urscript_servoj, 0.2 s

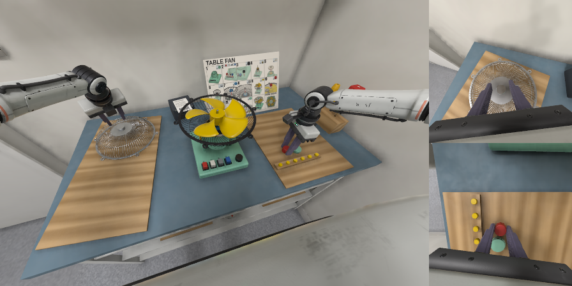R joints 95 70 -117 92 -89 68 -61, 439 -441 24, 0 0 -100, 99 -13 0, 32. L joints 95 20 -114 50 80 -60 -115, 732 270 118, 45 23 -86, 45 -89 0, 48. Torso joints 389. Base. Head -15 50. Camera 144 -21 534, 62 -17 -76, -27 -96 0
servoj([1.6588, 1.2176, -2.0397, 1.6082, -1.5505, 1.1843, -1.0611]) # right
rq_move(190) # right
servoj([1.6513, 0.3466, -1.9929, 0.8799, 1.3995, -1.0471, -2.0027]) # left
rq_move(159) # left
set_torso([0.389])
set_base([0.000, 0.000, 0.0000])
set_head([-0.2699, 0.8690])

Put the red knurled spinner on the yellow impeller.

rq_move(215) # right
set_base([0.000, 0.000, 0.0002])
set_head([-0.2682, 0.8682])
